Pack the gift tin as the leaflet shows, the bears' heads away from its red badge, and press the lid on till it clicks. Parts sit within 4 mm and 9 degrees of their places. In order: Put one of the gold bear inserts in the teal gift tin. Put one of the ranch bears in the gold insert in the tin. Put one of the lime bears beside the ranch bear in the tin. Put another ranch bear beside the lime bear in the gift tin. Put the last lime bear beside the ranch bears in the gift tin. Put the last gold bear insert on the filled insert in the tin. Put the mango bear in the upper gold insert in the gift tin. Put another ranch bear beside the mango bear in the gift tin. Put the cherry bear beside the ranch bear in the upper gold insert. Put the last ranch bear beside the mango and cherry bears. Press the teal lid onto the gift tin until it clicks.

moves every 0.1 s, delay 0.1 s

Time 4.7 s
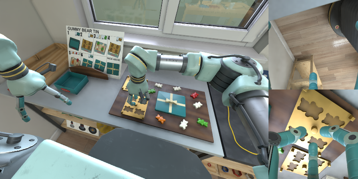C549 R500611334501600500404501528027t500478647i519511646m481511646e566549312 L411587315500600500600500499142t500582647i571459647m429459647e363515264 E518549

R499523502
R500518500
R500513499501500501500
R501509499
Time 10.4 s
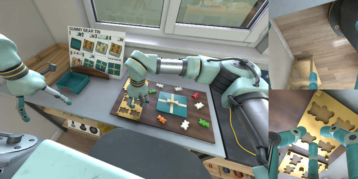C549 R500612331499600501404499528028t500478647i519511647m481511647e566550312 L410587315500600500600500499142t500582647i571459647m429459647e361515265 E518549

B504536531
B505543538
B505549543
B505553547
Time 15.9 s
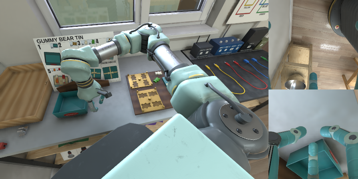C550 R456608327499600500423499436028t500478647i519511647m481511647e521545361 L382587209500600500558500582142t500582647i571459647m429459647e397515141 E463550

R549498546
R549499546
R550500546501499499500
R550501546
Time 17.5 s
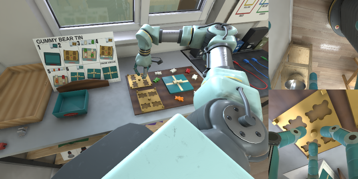C550 R510612380500600500426500433028t500478647i519511647m481511647e576545354 L382587209500600500558500582142t500582647i571459647m429459647e396515141 E463550

hold
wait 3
R500499498
hold
hold
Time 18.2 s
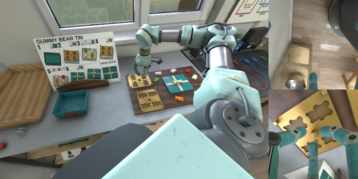C550 R510612379500600500426500433028t500478647i519511647m481511647e576545354 L382587209500600500558500582142t500582647i571459647m429459647e396515141 E463550

hold
R495502500
R490506501
R487511502
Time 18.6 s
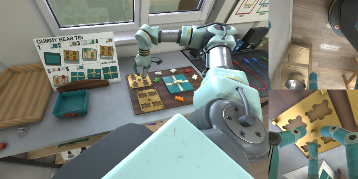C550 R509612380500600500426500433028t500478647i519511647m481511647e574545355 L382587209500600500558500582142t500582647i571459647m429459647e396515141 E463550

R488516502
R492516501
R496515500
R499511499
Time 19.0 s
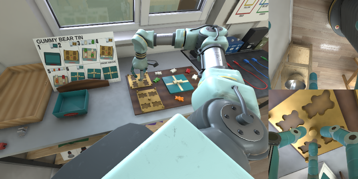C550 R506617380500600500426500433028t500478647i519511647m481511647e571547356 L382587209500600500558500582142t500582647i571459647m429459647e396515141 E463550

R501509499
R501505499
R501503500t500504500i496498500m504498500
Rt500505500m505497500
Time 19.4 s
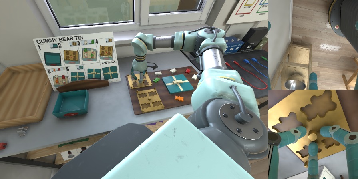C550 R505621380500600500426500433026t500479647i519511647m482510647e571549357 L382587209500600500558500582142t500582647i571459647m429459647e396515141 E463550

R501501499t500505500i496497500
Rt500505500i496497500m505497500
R501501499t500503500i496497500m505497500
Rt500500499i495498500m505497500
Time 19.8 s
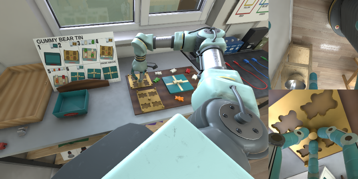C550 R505621380500600500426500433016t500484647i514508647m487508647e571549357 L382587209500600500558500582142t500582647i571459647m429459647e396515141 E463550

Rt500499499i500500499m505496499
Rm505496499
Rm505497500
Rm504497500
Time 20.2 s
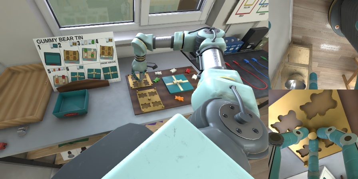C550 R505621380500600500426500433013t500482647i514508646m493505647e571549357 L382587209500600500558500582142t500582647i571459647m429459647e396515141 E463550

R502501499m500499500
Rt500508497i491495496m507495495
Rt500515493i482490490m515490488
Rt500519490i478487485m521486483
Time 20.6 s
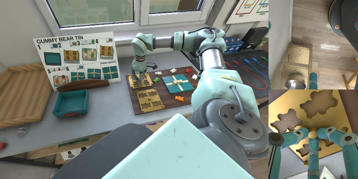C550 R505621380500600500426500433008t500484646i512508646m495504646e571549357 L382587209500600500558500582142t500582647i571459647m429459647e396515141 E463550

hold
hold
R501497499t500511495i486490491m513493490
R501494499t500512494i484490490m515493489
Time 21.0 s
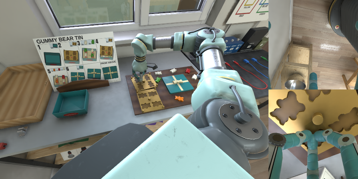C550 R506621380500600500426500433000t500489644i508505643m499499642e571549357 L382587209500600500558500582142t500582647i571459647m429459647e396515141 E463550

R501490499t500497503i503501504m497503505
Rt500499502i501500503m497503504
Rt500501502i500499502
R500497500t500504500i496497500
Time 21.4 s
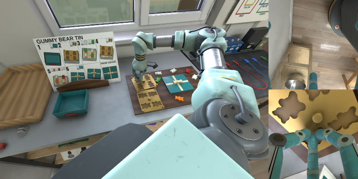C550 R506619380500600500426500433003t500487647i510506647m497501646e571548357 L382587209500600500558500582142t500582647i571459647m429459647e396515141 E463550

R500498500t500505500i495497500
Rt500506499i495496499
Rt500506500i495496499
R501497499t500504499i495497498m503499499
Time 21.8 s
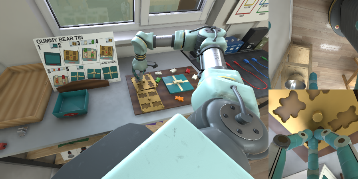C550 R505619380500600500426500433000t500491648i508504648m495503647e571548357 L382587209500600500558500582142t500582647i571459647m429459647e396515141 E463550

R501495499t500510494i485492491m513492492
R501491499t500517489i476487483m521487484
R501488499t500520487i473485478m525485479
R501485499500499500500t500515490i478489483m519488484
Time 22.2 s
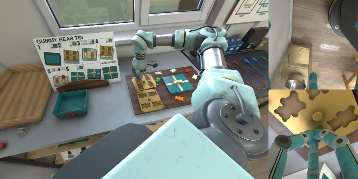C550 R506617380500600500426500433000t500493646i507502647m496503647e571547357 L382587209500600500558500582142t500582647i571459647m429459647e396515141 E463550

R502482499500498500500t500501496i494498493m504497494
R508482496500496500500t500488500i509507499m489506500
R517483492500495500500t500486501i512509500m485508501
R525489489500494500500
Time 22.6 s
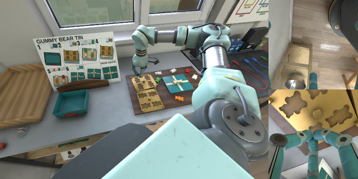C550 R508611379500600500428500430013t500483646i512507645m489507646e574545355 L382587209500600500558500582142t500582647i571459647m429459647e396515141 E463550

R528494488500494500500
R526500489500495500500
R522502490500496500500m499501500
R514502493
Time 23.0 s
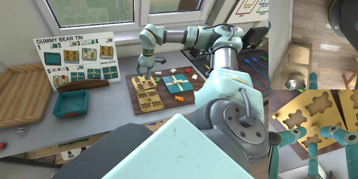C550 R516611376500600500433500426027t500478647i519511646m481511647e582545351 L382587209500600500558500582142t500582647i571459647m429459647e396515141 E463550

R508501496
hold
hold
hold
R495502500
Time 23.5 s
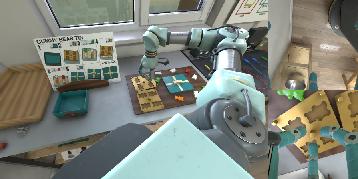C550 R518611375500600500434500425028t500478647i519511646m481511647e584545350 L382587209500600500558500582142t500582647i571459647m429459647e396515141 E463550

R490505502
R486511502
R486516502
R490518501
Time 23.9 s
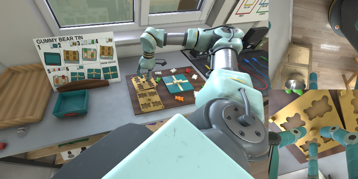C550 R514615376500600500434500425028t500478647i519511646m481511647e580547353 L382587209500600500558500582142t500582647i571459647m429459647e396515141 E463550

R496516500
R500512500
R501509499
R500505499
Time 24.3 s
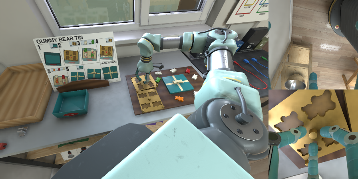C550 R513620376500600500433500425028t500478647i519511646m481511647e579549353 L382587209500600500558500582142t500582647i571459647m429459647e396515141 E463550

R500503499t500504500i497498500m504498500
Rt500505500i496497500
R501501500t500505500m505497500
Rt500505500i496497500m505497500
